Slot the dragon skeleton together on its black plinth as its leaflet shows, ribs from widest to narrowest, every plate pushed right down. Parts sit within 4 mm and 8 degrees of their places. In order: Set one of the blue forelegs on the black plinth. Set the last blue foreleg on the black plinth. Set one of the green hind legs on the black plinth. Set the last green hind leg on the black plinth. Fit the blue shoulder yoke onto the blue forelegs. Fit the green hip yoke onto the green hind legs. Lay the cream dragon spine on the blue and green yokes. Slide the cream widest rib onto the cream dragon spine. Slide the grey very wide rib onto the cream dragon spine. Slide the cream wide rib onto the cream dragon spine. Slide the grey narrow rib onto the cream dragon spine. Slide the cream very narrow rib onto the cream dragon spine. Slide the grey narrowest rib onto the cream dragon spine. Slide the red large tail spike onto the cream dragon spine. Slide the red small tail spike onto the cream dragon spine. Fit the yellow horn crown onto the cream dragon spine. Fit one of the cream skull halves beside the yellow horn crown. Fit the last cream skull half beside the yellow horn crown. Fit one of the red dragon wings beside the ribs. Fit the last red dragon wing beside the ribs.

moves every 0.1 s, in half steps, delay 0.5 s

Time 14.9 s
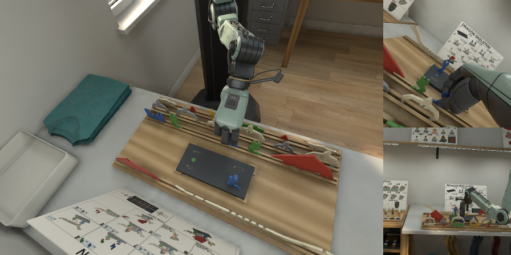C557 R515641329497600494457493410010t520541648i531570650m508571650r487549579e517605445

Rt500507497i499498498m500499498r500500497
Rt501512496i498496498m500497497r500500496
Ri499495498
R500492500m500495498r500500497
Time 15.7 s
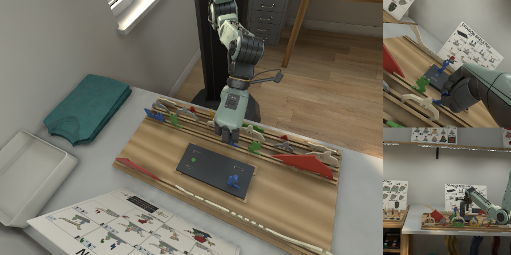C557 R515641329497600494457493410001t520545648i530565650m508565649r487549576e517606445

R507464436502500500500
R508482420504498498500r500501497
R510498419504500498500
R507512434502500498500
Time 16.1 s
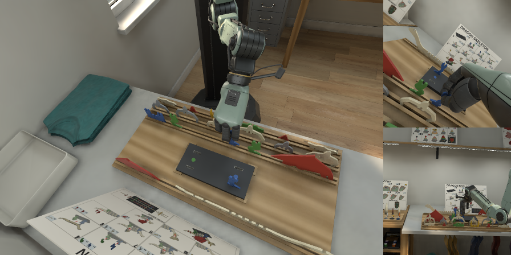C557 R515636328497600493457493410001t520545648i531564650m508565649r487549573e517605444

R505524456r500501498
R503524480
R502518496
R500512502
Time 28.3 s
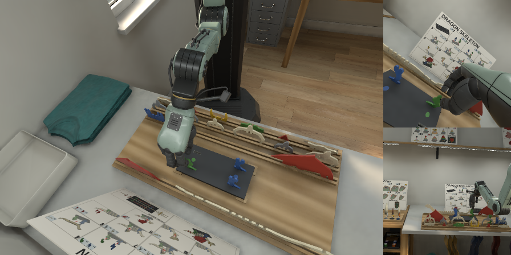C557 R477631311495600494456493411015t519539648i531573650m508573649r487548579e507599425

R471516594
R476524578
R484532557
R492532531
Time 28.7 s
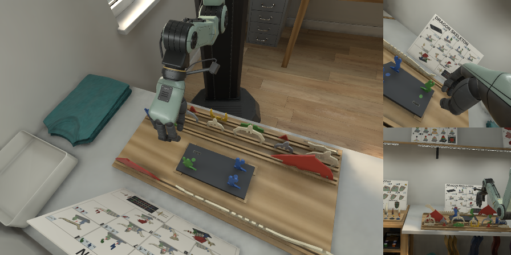C557 R471624330496600493456492411015t519539648i531573650m508573649r487548579e507603438

R497526512
R498514502
R500506500
hold
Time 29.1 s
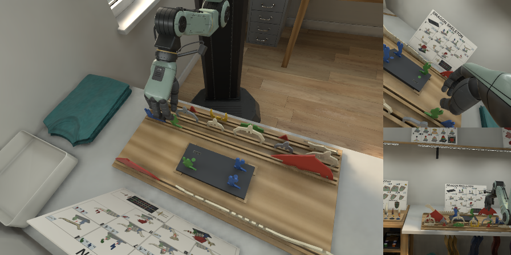C557 R465627350497600493457493410015t519539648i531573650m508573649r487548579e510607453

hold
R500506500
R498514500
R498524500
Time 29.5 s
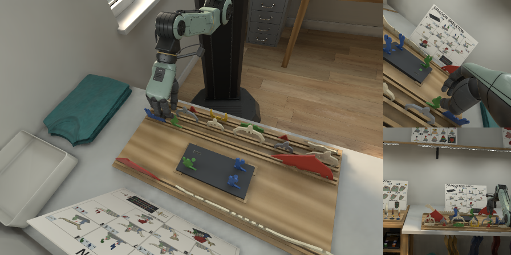C557 R464632354497600494457493410015t519539648i531573650m508573649r487548579e512607458

R500528500
R500528500
R500526502i500499500m500499500
R500516500498500500500t500503500i500496500m500496500
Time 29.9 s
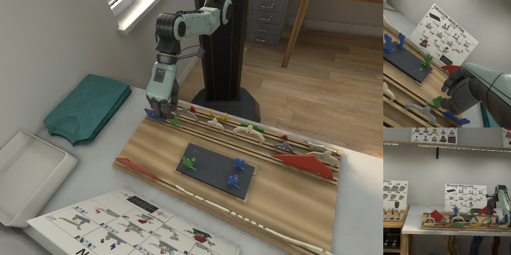C557 R464633354497600494457493410015t519539648i531573650m508573649r487548579e512607458

R500510500
Rt500503500i500495500m500495500
Rt500503500i500495500m500495500
Rt500503500i500495500m500495500
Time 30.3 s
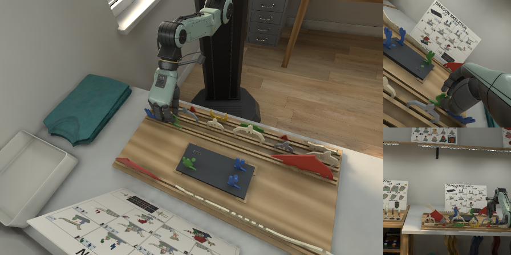C557 R463639354497600494457493410015t519539648i531573650m508573649r487548579e513607459

Rt500503500i500495500m500495500
Rt500499500m500498500
Rt500504499i499498499m500499499
Rt501509497i498497498m499498498r500500497
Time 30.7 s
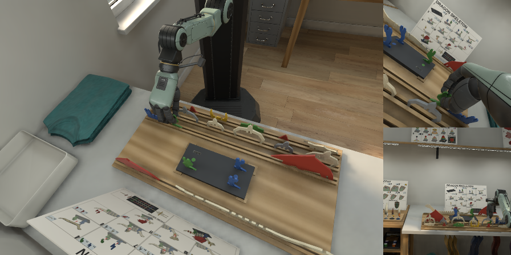C557 R463641354497600493457493410008t520542648i531569650m508569650r487548579e514607460

Rt501513496i498496498m499496498r500500496
hold
R500490500i499495498m500495498r500500497
R502478498i499494498m500494497r500500497
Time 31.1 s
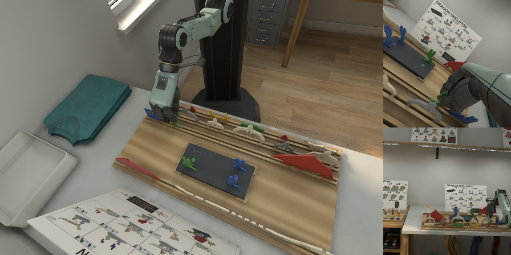C557 R463641354497600493457493410003t520542649i531564650m508564650r487548579e514607460

R504464494r500500497
R507454486r500501497
R521454463502500500500m499495498r500501497
R539462439
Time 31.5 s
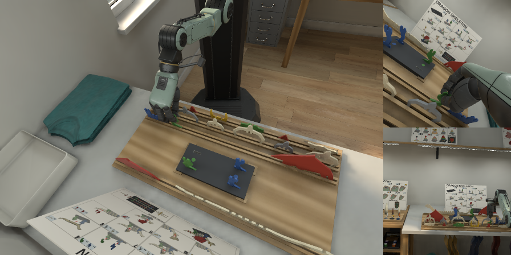C557 R463641354497600494457493410001t519545648i530565650m508565650r487548576e514607460

R550474422502500498500r500501497
R552486416502500498500
R552500418502500498500
R548510423502500498500r500502499
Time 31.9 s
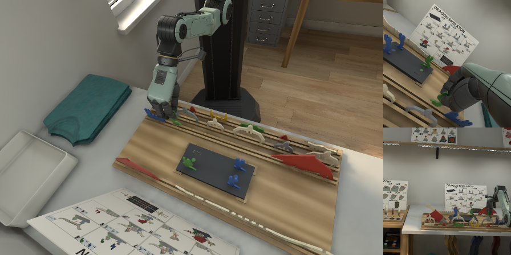C557 R465633351497600493456493410000t519545648i530564650m508564649r487549572e512607458

R537522441
R525528460
R513528481
R502520496
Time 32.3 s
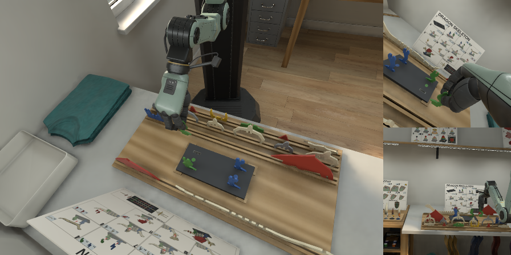C557 R476628334497600496456495410000t519545648i530564650m508564650r487550568e509605444

R500510502
R500504502500502500500
hold
R500500500
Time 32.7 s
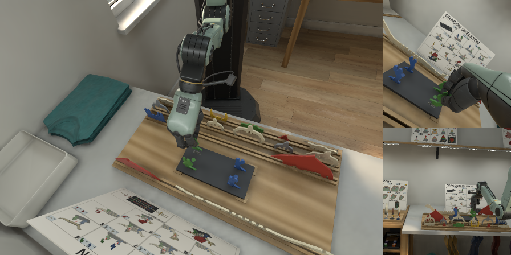C557 R483633323498600497456497410000t519545648i530564650m508564650r487552568e509603434

hold
hold
R500502502498498500500
R500504502494496502500
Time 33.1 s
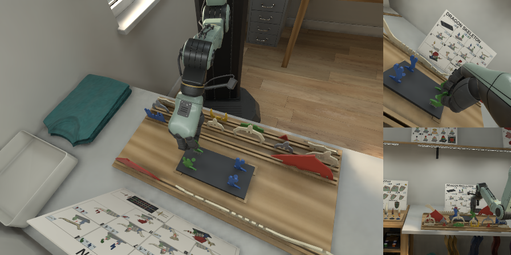C557 R483635323498600497455496411000t519545648i530564650m508564650r487552568e510603435

R500508502494498504500
R500510502
R500510500
R500510500
R500510500
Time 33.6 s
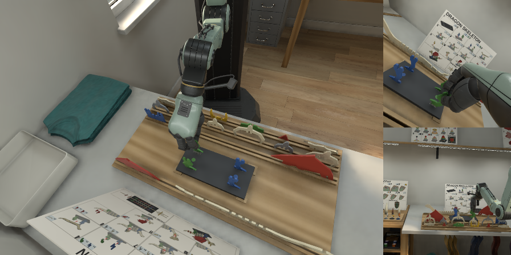C557 R483635323498600496456496410000t519545648i530564650m508564650r487552568e510603435

R500510500
R500510500
R500510500
R500508502
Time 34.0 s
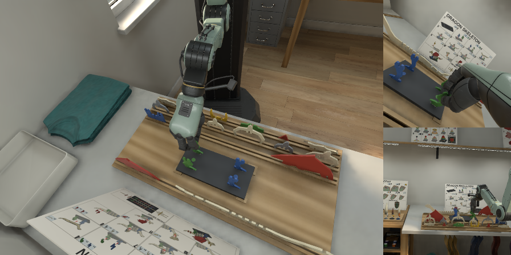C557 R483637323497600494457493410000t519545648i530564650m508564650r487552568e510604438

hold
hold
R500502500
hold
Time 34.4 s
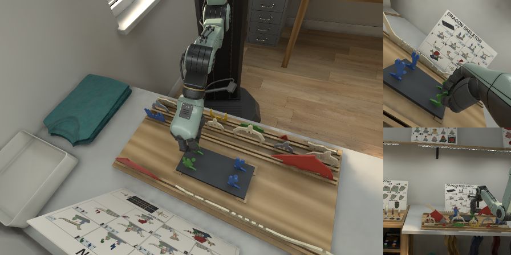C557 R483640323497600494457493410000t519545648i530564650m508564650r487552568e510604438

Rt500510497i499495498
hold
Rt500505499i500498499m500497499
R500500500t501500500i500500501m500499500
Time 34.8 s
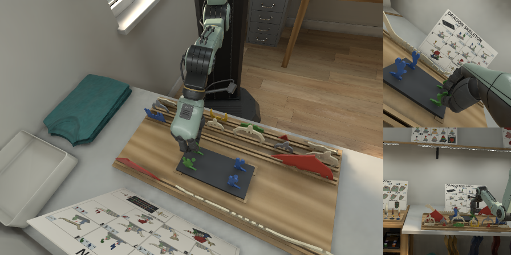C557 R483640323497600493457493410000t519545648i530564650m508564650r487552568e510604438

Ri500501500m500501500
Rt500499500
Ri500501499m500501499
Rt500499500i500502500m500502500
R500496500t500495500i500505500m500506500r500500501
R500490500t500494500i500507500m500507500r500498505
R500482500t500496500r500497508
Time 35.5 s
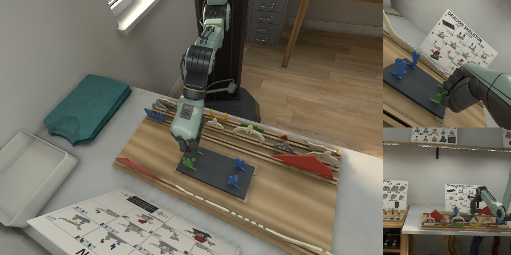C557 R483640323497600494457493410003t520543648i531565650m508565650r487552568e510604438

R500474500t500499500r500497508
R500470498t500501500r500499506
R500470500r500500504
R500474500
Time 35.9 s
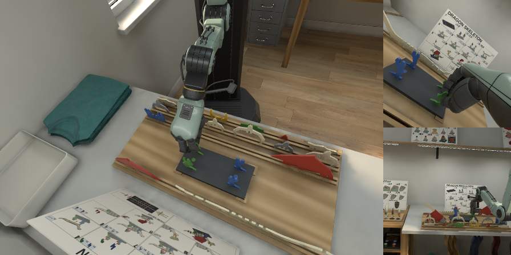C557 R483640323497600494457493410007t519542648i530568650m508568650r487552568e510604438

R500480500
R500488498r500500501
R500494500
hold
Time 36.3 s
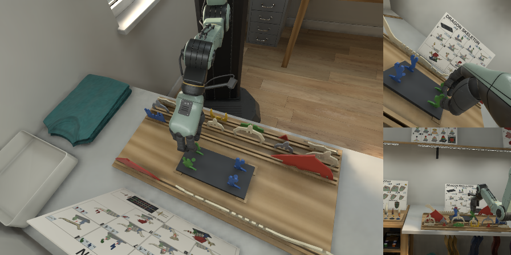C557 R483635323497600493457493410016t519538648i531573650m508573649r487548577e510604437

hold
hold
Rt500499501i500503501
Rt500488503i499516504m499493495
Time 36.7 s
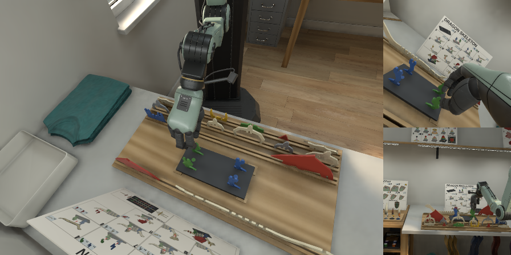C557 R483631323497600493457493410016t519539648i531573650m508573649r487549579e510603436

Rt500471503i497532503m499479472
Rt501461500i493542499m500479453
Rt500462497i494534496m501489452
Rt500474496i493520495m501499473
Ri495507497m500500490
Rm500501495
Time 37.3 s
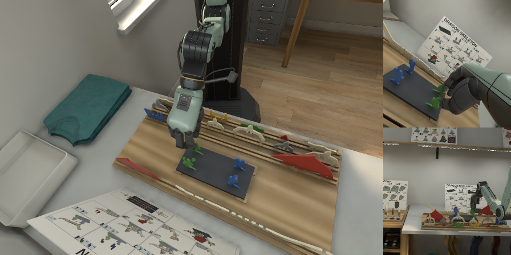C557 R483630323497600494457493410020t519536650i530578651m508572648r487549580e510603436

hold
R500496500500496500500t500504501i499498500
R498486504498490502500t500507501i499497500
R487476513498482504500t500509501i500498500
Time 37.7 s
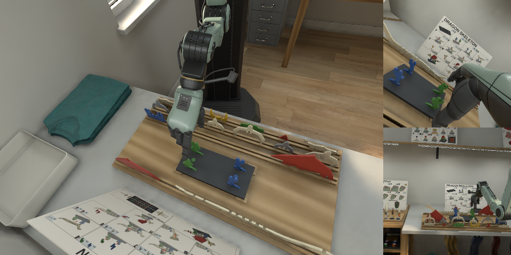C557 R483630323497600494457493410076t519491649i523622650m508552595r487549580e510603436

R472472528500472506500i500502499
R463474539499460508500t500505500i500504498
R456482547499452510500i500505498
R454492549499450512500t500503501i500506499m500500499
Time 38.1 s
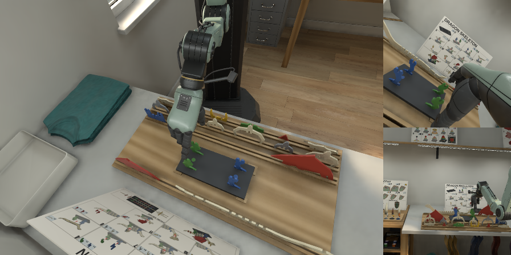C557 R483630323497600494458493410079t519488648i520619650m508553590r487549580e510603436

R454496549499448512500t500501500i500509498
R454500549499446512500i500505498
R454504549499446512500i500501499
R452508551499446512500m500500501
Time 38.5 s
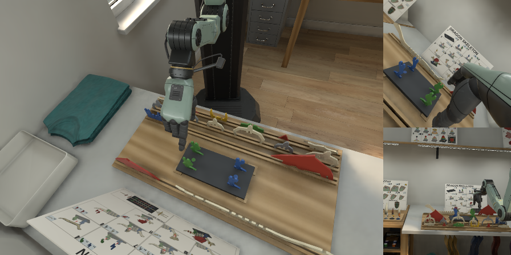C557 R478625328493599491479490403066t520497649i520612652m508553590r487549580e508604439

R450510550499444512500i500496500
R450512552501442512500t500505501i500496501m500500499r500500499
R450518552501442512500t500499500i500501500m501500500r500499500
R450520550501444512500t500499500i500502500
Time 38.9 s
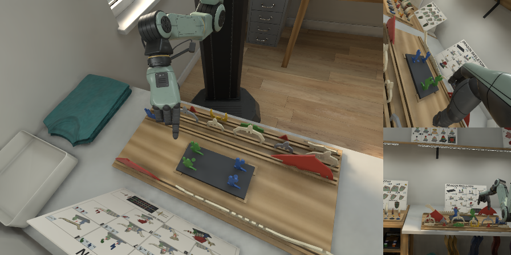C557 R468623339488598486519488403067t520500649i520618651m508553589r487549580e504605444

R452526551501450510500t500503500i500497500m500500499r500500499
R454530547501458508500t500510501i500490501m500500496r500500497
R461538539502470506500t500513501i500487501r500500496
R474542528504480504500t500495499i500503499m500500502r500500502
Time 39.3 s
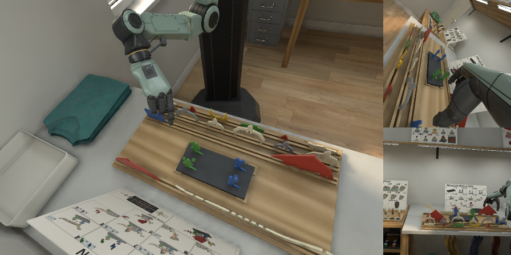C557 R457625350486597478559490420064t520500649i520613651m508553590r487549580e497603443

R487534515r500500503
R496522504502498502500
R500512500
hold
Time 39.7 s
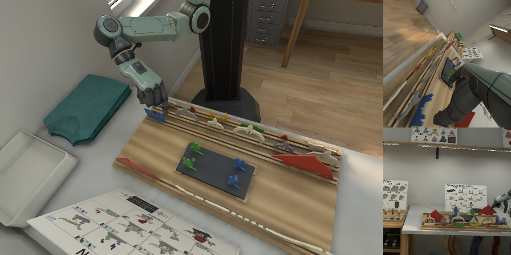C557 R447630361488595471586495449058t520504649i520610651m508553588r487548578e488601441

hold
hold
R500506500
R500514500
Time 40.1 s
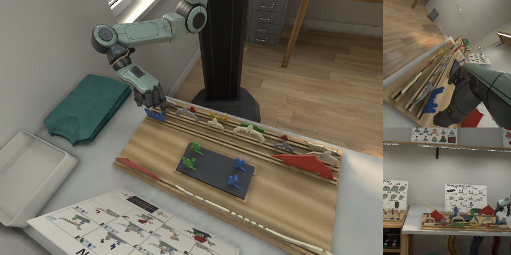C557 R443638365489595471590497457063t520500649i520613650m508553590r487548580e486600441

R500522500
R500526500
R500528500
R500524500t500503500i500499500
R500518500t500507500i500495500
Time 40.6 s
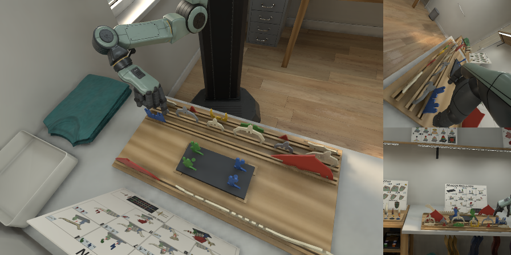C557 R443639365488595471590498457065t520499648i520613650m508553590r487548580e486600441

R500510500
Rt500506500i500496500
Rt500506500i500495500
Rt500506500
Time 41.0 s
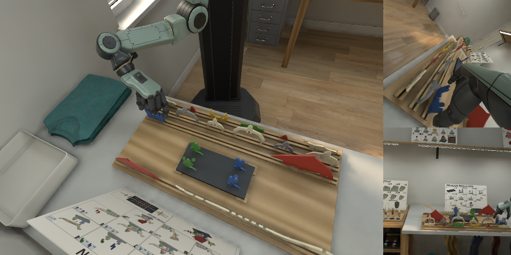C557 R443644365488595471590498457065t520499648i520613650m508553590r487548580e487601442

Rt500502500i500499500
Rt500505500i500496500m500500499r500500499
Rt500509501i500491501m500499496r500500496
Rt500511500i500489500
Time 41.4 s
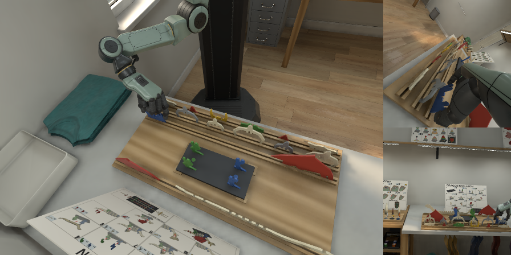C557 R443647365488595471590498457056t520506648i520608650m508553590r487548580e487601442

Rt500510500m500500496r500500496
Rt500511500i501489500m500500496r500500497
Rm500500496r500500497
Rm500500496r500501497
R500492500m500500496r500501497
